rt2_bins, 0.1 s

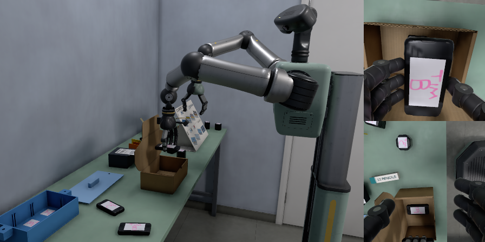R 529 -235 317, 6 1 -100, -100 2 -6, 76, tips 0 -48 145, 23 46 147, 0 46 147, -23 46 147. L 585 21 190, 0 0 -100, 2 100 0, 51, tips 0 36 145, 23 -33 147, 0 -33 147, -23 -33 147. Base. Camera 177 1245 616, 26 -94 -23, -96 -28 3

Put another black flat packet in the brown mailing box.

0 128 128 128 128 128 128 99 128 128 128 128 128 128 128 128 128 128 128 128 132 126 120 128 128 128 181 128 128 128 128 128 128 128 128 128 128 128 128 128 128 128
